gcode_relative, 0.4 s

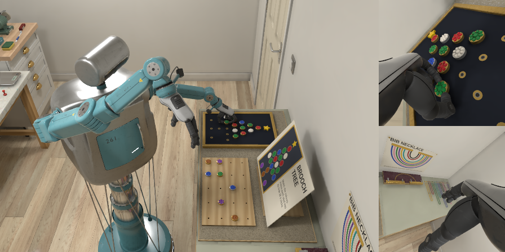R 505 56 621, 0 0 -100, 100 0 0, 96, tips 15 -12 123, 21 106 124, 4 106 125. L 51 680 22, 0 0 -100, -64 -77 0, 14, tips 17 -26 107, 17 -66 108, 6 -44 64. Base. Camera 1201 -436 1386, -61 45 -65, 61 79 -3

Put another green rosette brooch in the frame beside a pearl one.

T2 G91 G1 X0.0 Y0.0 Z0.0 A0.0 B0.0 C0.0 S15.1
T2 M100 (thumb) 0.0 5.2 2.0
T2 M100 (index) -0.5 -7.2 2.1
T2 M100 (middle) 0.0 0.4 -0.5
